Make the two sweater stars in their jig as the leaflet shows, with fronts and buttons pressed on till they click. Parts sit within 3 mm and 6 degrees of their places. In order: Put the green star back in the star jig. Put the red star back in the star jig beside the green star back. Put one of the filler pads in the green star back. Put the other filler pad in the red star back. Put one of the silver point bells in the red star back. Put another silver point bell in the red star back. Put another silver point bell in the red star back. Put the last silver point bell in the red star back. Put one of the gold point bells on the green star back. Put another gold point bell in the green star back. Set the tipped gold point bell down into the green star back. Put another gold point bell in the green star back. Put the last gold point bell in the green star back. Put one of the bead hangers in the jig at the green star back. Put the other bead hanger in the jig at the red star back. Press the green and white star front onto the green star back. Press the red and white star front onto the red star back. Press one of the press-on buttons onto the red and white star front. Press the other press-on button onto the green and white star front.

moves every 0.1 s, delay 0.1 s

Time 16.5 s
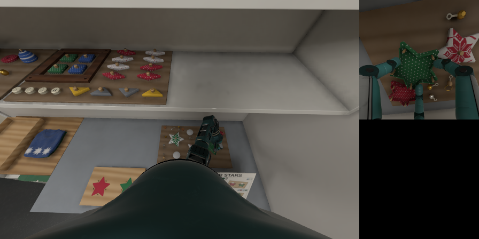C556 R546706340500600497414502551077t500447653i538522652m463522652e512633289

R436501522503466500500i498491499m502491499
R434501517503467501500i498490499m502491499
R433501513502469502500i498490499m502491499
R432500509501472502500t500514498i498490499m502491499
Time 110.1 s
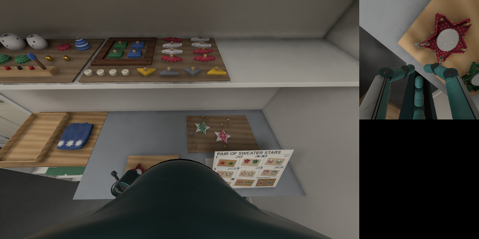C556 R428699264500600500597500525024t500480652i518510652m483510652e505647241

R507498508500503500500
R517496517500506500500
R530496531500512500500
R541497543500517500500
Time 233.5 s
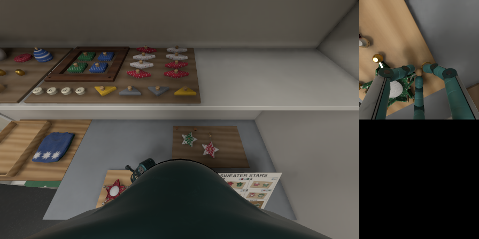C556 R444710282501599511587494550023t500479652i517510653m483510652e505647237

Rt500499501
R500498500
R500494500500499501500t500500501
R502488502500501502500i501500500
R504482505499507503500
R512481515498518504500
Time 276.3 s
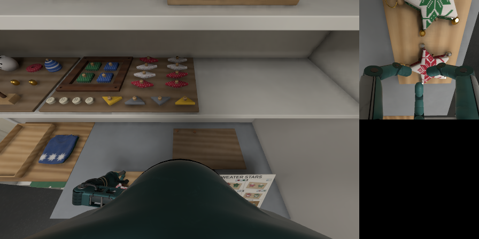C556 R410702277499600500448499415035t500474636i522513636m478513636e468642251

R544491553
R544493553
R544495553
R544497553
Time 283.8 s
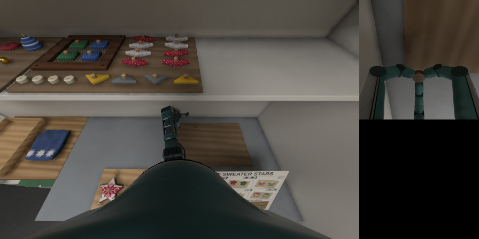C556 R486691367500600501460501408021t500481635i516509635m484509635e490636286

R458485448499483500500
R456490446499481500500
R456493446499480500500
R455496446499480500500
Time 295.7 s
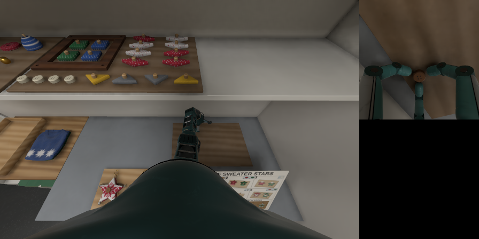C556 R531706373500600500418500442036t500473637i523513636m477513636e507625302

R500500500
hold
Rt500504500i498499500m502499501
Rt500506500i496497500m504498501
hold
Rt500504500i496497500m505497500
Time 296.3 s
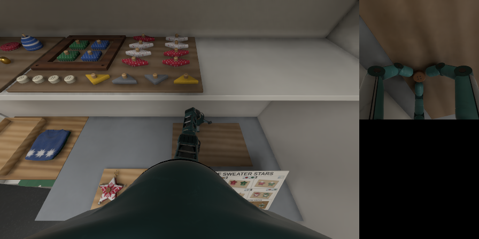C556 R531706373500600500418500442027t500479637i519511637m481511637e507625302

Rt500503500i496497500m505497500
Rt500503500i496497500m505497500
Rt500499499i499499499m501499499
Rt500501498i496498497m504498496
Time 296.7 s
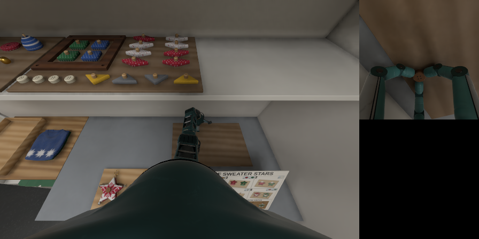C556 R531706373500600500418500442023t500480637i517510637m483510637e507625302

Rt500504496i493496494m507496494
Rt500506496i492495494m508495494
Rt500505497
R500497500i493496496
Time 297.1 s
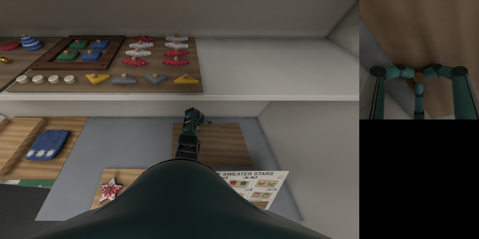C556 R531706373500600500418500442021t500481635i516509635m484509636e507625302

R500494500
R500491500
R500489500
R500490500
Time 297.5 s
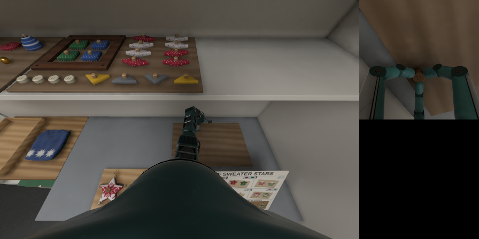C556 R531702373500600500418500442021t500481635i516509635m484509636e507626300

R500493500
R500496500
hold
hold
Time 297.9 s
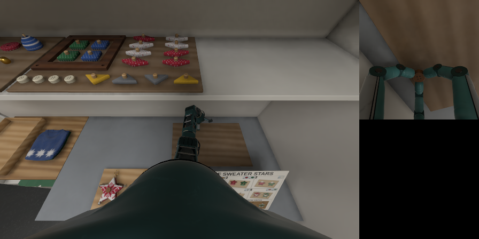C556 R531700373500600500418500442021t500481635i516509635m484509636e507627299

hold
R497491498
R490482495
R473478486500498500500
R456477477500496500500
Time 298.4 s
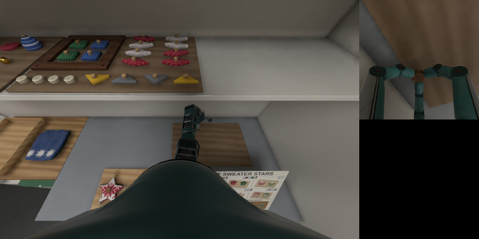C556 R528695371500600500418500442021t500481635i516509635m484509636e504631294

R444483471500494500500
R437489468499491500500
R436496466499488500500t500504498i493495495m507495495
R437499466499485501500
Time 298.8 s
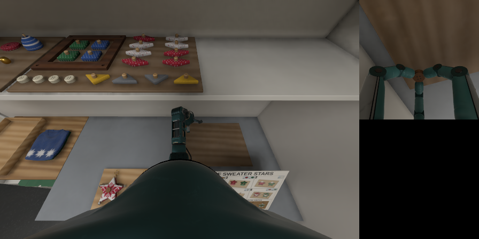C556 R501689357501600501427501432021t500481635i516509635m484509636e495640280

R438501463499482501500i493495495m507495495
R440501458499479500500i493495495m507495495
R445501452499475500500i493495495m507495495
R450500449499473501500i493494495m507495495
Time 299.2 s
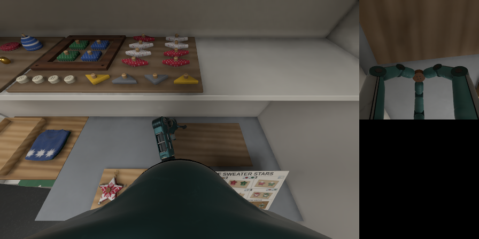C556 R476689340501600501451501413021t500481635i516509635m484509636e490645264

R456501444499471501500i493494495m507495495
R462501441499469501500i493494495m507495495
R468501437499468501500i493494495m507494495
R473501435499467501500i493494495m507494495
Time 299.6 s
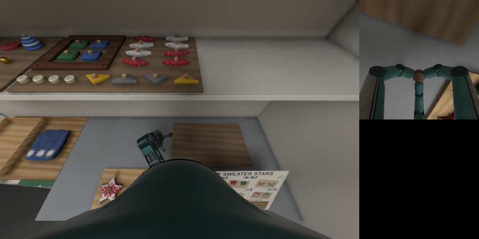C556 R460688319501600501487501401021t500481635i516509635m484509636e496647247

R478501433499466501500i493494495m507494495
R481501432499466501500i493494495m507494495
R483501433499467500500i493494495m507494495
R485501436499469500500i493494495m507494495
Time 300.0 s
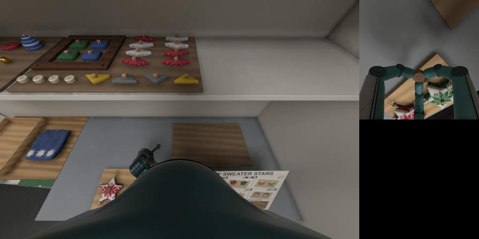C556 R450688287501600501541501409021t500481635i516509635m484509636e511646236

R487502444498474501500i493494495m507494495
R489502454498479501500i493494495m507494495
R491502466499485501500i493494495m507494495
R494502477499491500500i493494495m507494495
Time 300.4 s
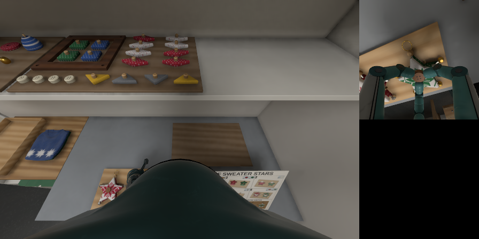C556 R445689267500600501568501426021t500481635i516509635m484509636e520644240

R496502487499495500500i493494495m507494495
R498501494i494494495m507494495
R499501497i494494495m507494495
Ri494494495m507494495
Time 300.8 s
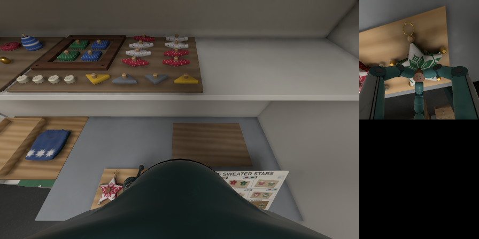C556 R444689263500600501571500429021t500481635i516509635m484509636e521644241

R500500500i494494495m507494495
Ri494494495m507494495
Ri494494495m506494495
Ri494494495m506494495
R500501500i494494495m506494495
R500504500499498500500i494494495m506494495
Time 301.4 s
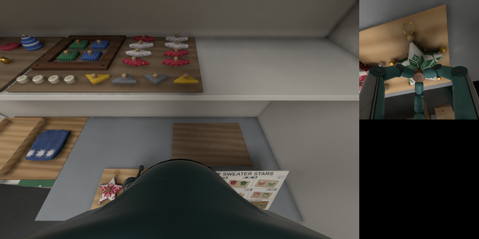C556 R444689263500600500571500429021t500481635i516509635m484509636e521644241

R500507500i494494495m506494495
R501508500500499500500i494494495m506494495
R500508500i494494495m506494495
R500507500i494494495m506494495
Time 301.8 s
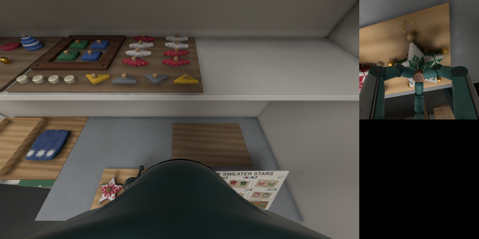C556 R444692263500600500572500431021t500481635i516509635m484509636e522644240

R500505500i494493495m506494495
R500504500i494493495m506494495
R500503500i494494496m506494496
Ri494494496m506494496
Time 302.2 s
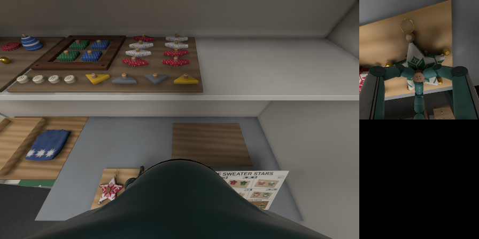C556 R444694263500600500572500431021t500481635i516509635m484509635e522644241

R500501500i494493496m506494496
Ri494493495m506493495
Ri494493495m506493495
Rt500507497i491492493m509492493
R500504500t500513492i483487485m518487485
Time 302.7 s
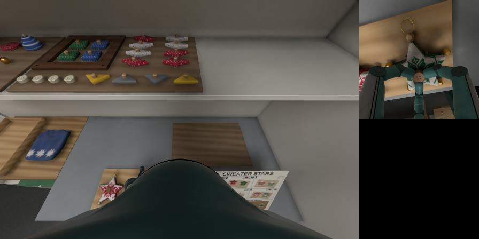C556 R444694263500600500572500431021t500481635i516509635m484509635e522644241

R500506500t500520486i475483475m525483474
R500508500i475483475m526483474
R500510500t500520486i475483475m526483474
R500512500t500520485
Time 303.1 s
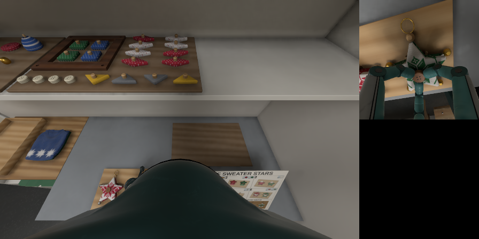C556 R443695263499600500572501431021t500481635i516509634m484509635e521644241

R500513501
hold
hold
hold
R500508500
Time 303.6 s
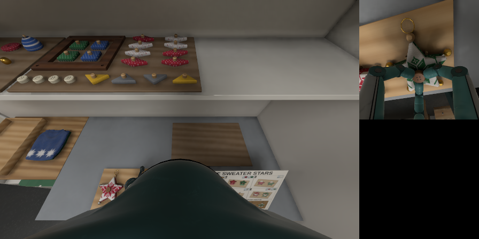C555 R443695264498600500572501431021t500481634i516509634m484509635e521644241

R500504500
R500501500
R500499500
R500499500
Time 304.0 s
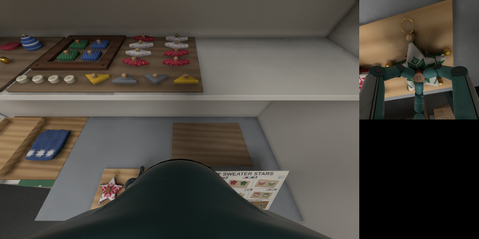C556 R444694263500600500572500431020t500481635i516509635m484509636e522644241

R500499501
hold
R500499500
hold
